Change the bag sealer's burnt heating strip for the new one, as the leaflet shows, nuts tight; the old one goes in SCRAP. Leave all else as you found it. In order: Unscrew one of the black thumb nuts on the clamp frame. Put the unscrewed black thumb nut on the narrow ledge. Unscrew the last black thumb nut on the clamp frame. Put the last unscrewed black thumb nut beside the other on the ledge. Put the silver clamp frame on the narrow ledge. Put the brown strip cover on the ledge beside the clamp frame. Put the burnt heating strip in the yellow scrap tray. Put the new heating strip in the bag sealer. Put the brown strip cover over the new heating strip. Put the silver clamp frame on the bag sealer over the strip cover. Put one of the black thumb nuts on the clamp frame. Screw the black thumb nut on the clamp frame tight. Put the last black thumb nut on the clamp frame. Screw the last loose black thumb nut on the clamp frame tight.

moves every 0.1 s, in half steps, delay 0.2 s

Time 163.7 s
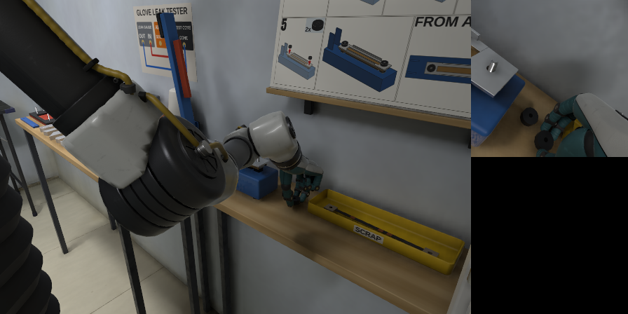C524 R534599410500600500571499571019t515530624i524566625m505563625r491540559l479540553e482535321

R451416536537486467500
R435428546543476467500r500501499l500501499
R426438556543468471500
R424446565535462481500
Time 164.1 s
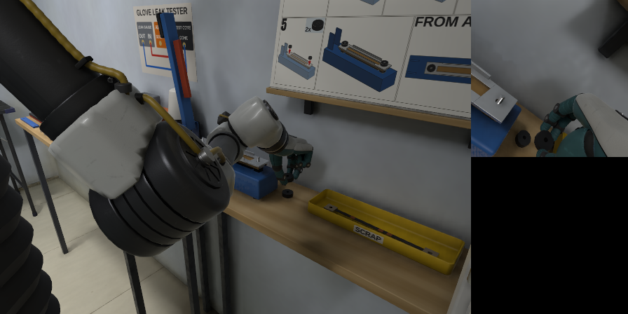C524 R529584415516597517565477573019t514530624i524566626m505562625r490541557l479541552e482535312

R422450571522458489500m501497499r500502499
R424456575512458496500
R426462574506458500500
R426466574504456502500
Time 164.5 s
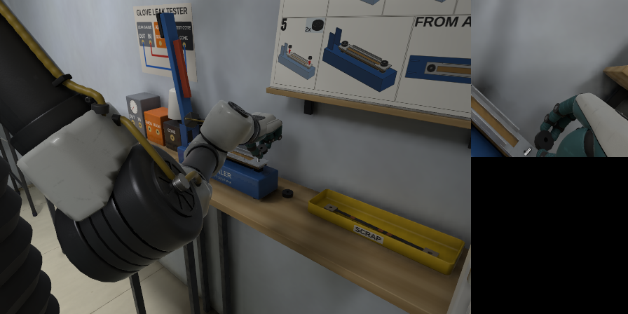C524 R512571431520586546537450578019t514530624i524566626m506562625r490543556l478542551e475539313

R423470579500454502500
R423478579490456502500
R421484581474456503500
R423492581458458501500
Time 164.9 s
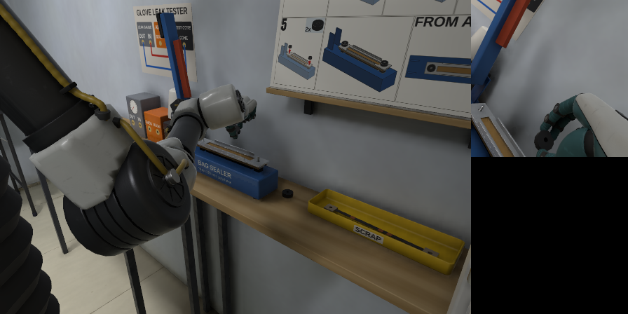C524 R498566445506586551515448584019t514530624i524566626m507562625r490543556l478542551e472541322

R430502576448464500500
R444516560446474496500
R459528541456486495500t503512497i498491497m500498499
R473530521472494495500
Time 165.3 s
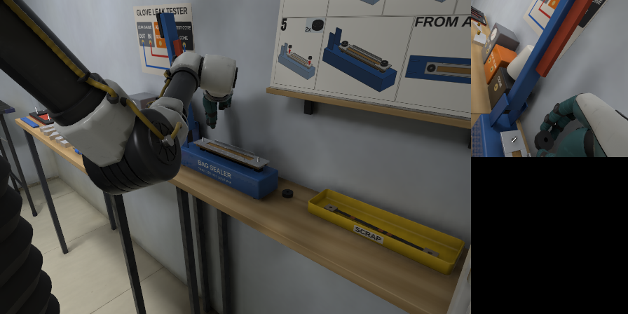C524 R481566462494597522487477596019t514530624i524566626m507562625r490543556l478542551e462535357

R488516506486498496500
hold
hold
hold
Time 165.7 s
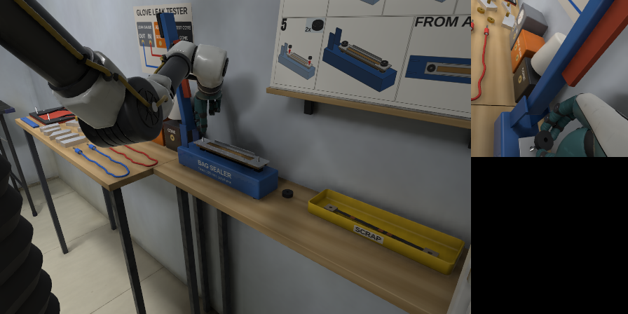C524 R477572466496600504482496598019t515530624i524566625m507563625r490543556l478542551e458531366

R498508496502500500500
R498518494
R498518494
R498512496
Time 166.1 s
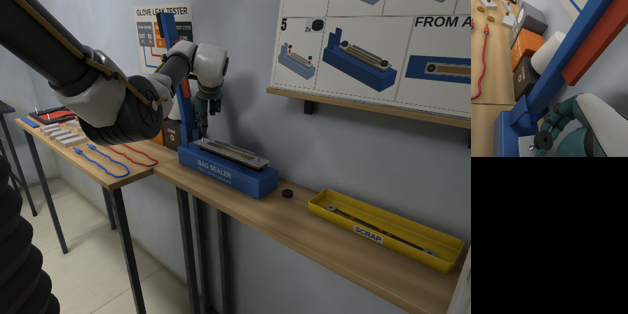C524 R477572465496600504482495598020t515530624i524566625m507563625r490543556l478542551e458531366

R498510498
R498510498
R498508498
R498508498
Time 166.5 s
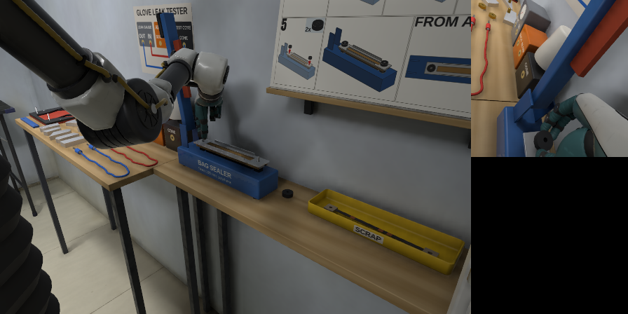C524 R477576465496600504482495598020t515530624i524566625m507563625r490543556l478542551e457532365

R498504498
hold
hold
R498498498498540502500
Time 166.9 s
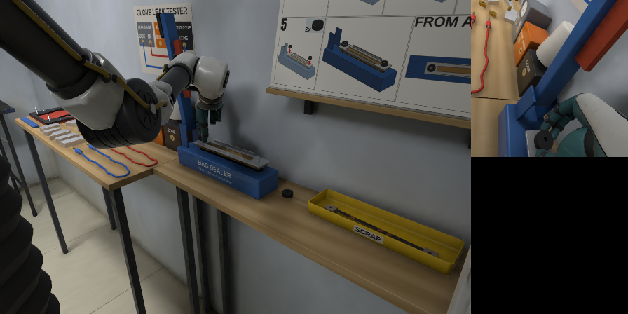C524 R477578465496600504482495598020t515530624i524566625m506563625r490543556l478542551e457532365

R496498498496578504500
R494498496496594504500
R494498498496596502500
R496500500496598502500
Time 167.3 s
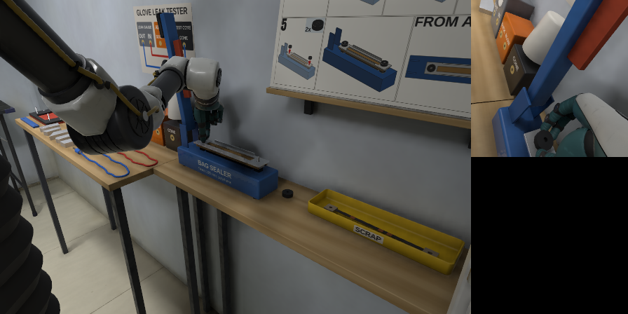C524 R477578465495600504517497599020t515530624i524566625m507563625r490543556l478542551e449535363

R496498500496592502500
R496498500498560500500
R498498500500524500500
hold
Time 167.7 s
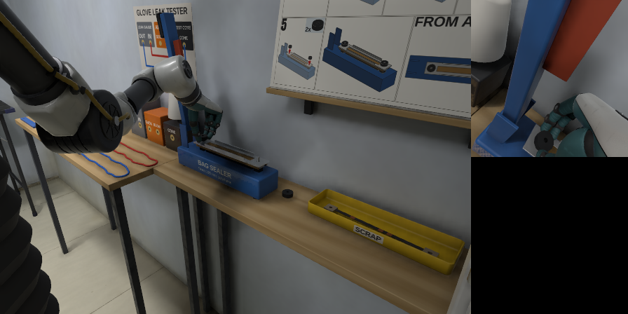C524 R476578465495600504573500569020t514530624i524565625m506563624r490543556l478542551e440533368

hold
Rt502510497i499495498m500498499
Rt501503499i500498500m500499500
Rt500499500i500501500m500501500
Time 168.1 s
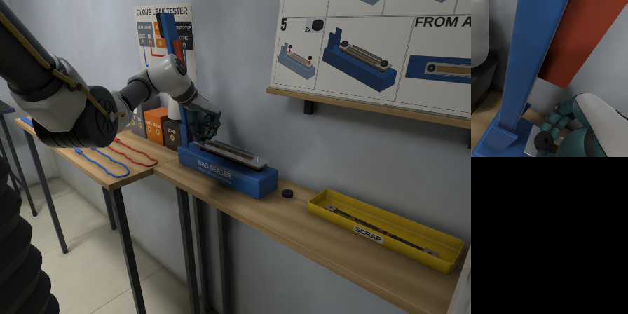C524 R476578465495600505576500565020t514529624i524565625m506563624r490543556l478542551e439533368

Rt500497500i500503500m500504500
Rt500496500i500505500m500506500
Rt501494500i500506500m500507500r500498504l500498504
Rt501496500i500503500m500504501r500499503l500499503
Rt501498500m500502501r500498506l501498506
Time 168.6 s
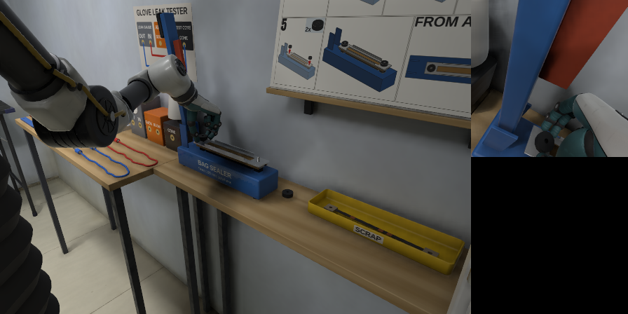C524 R477579465495600505576500565029t513525624i524569625m506568624r490543556l478542551e439533368

R498496498500496500500r500499504
R498496502502472498500r500500504l500500503
R498496504502450496500r500500502l500500502
R498496502502460498500r500500502l500500502
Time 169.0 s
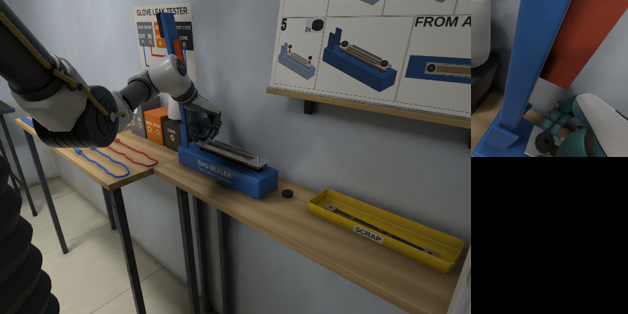C524 R476579465495600505571500571034t515522624i524571625m506571625r490541563l479539557e440534368

R498496500502482500500
Rr500500502
Rr500499501
R502496496r500499501
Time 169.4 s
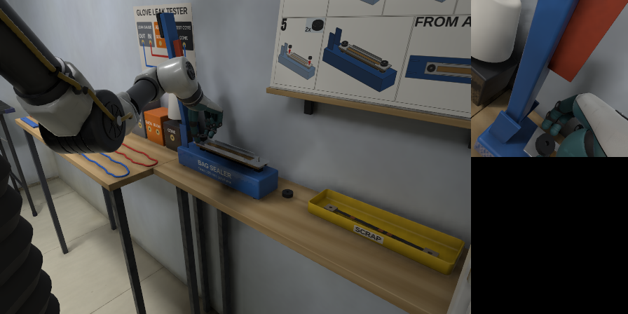C524 R476579466496600505556499583034t515522624i524571625m506571625r490541565l478539559e443535366

R521496481
R539496471
R530496501
R501494542
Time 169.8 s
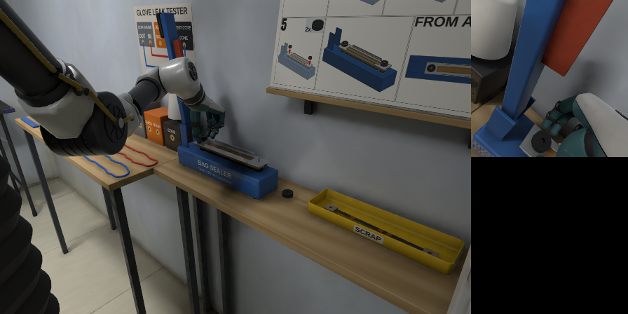C524 R479579464496600505556499583034t515522624i524571625m506571625r490540566l478539559e444535365

R466496551
R437496536t501501500
R428496502t509507500
R443494472502502500500t514512501
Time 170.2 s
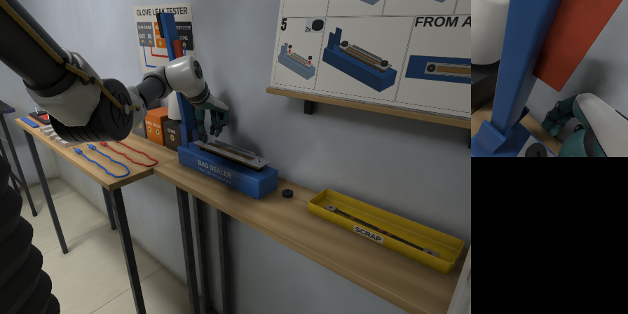C524 R479579469496600504556499583042t504515624i524571625m506571625r490540566l478539559e445531370

R490498442t505505500
R528496439t500501500
R561498460t498499500
R568502488m498488497
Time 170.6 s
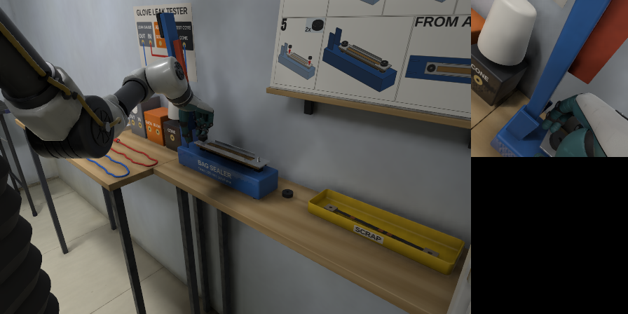C524 R471578464495600506557498582037t517524624i524571625m508579627r490540566l478539559e439536365

R547500522i497492500
R510494554i499497500m500499500
R470496557
R439496540i500501500
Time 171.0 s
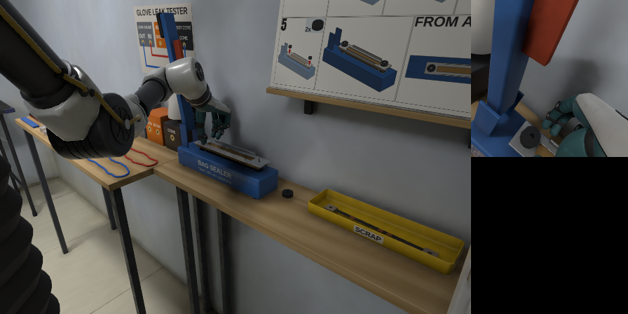C524 R482579464495600505557499582034t516521625i524571625m506570625r490540566l478539559e446536364

R430496506t508505500i500501500m500501500
R441494476t515511500
R484498446t506506500
R524498439t500501500
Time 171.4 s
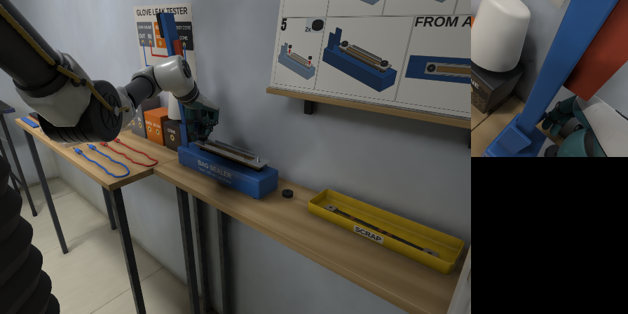C524 R472579469496600504557499582036t514520624i524571625m506571625r490540566l478539559e441532370

R557498456t498499500
R567500482m498489498
R551500516i498492499m499492498
R518496549m500498500
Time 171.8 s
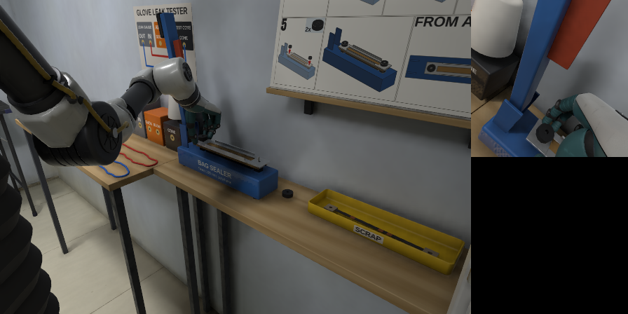C524 R477579461496600505557498582038t515523624i525577626m507574626r490540566l478539559e442538361

R476498557i500499500
R443496546i500501500m500501500
R428494512m500501500
R435494482t515510501
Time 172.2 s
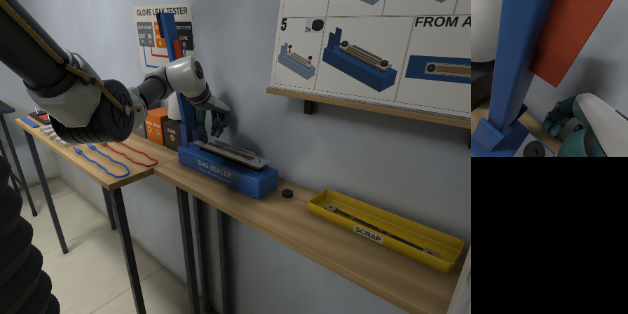C524 R480579469496600503557499582038t505517624i524571625m506570625r490540566l478539559e445532369

R476498451
R516498437t501502500
R552496452t499499500
R569500476m498490498
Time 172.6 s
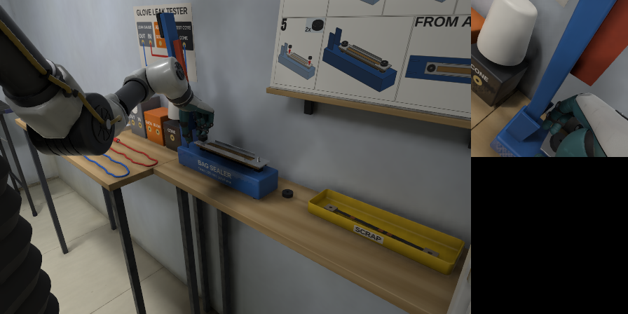C524 R471579465496600505557498582035t517523624i524571625m507576626r490540566l478539559e439535366

R554500512t499499500i498493500m499490498
R522496547i499496500m500498500
R482496557i500499500
R448496548m500501500
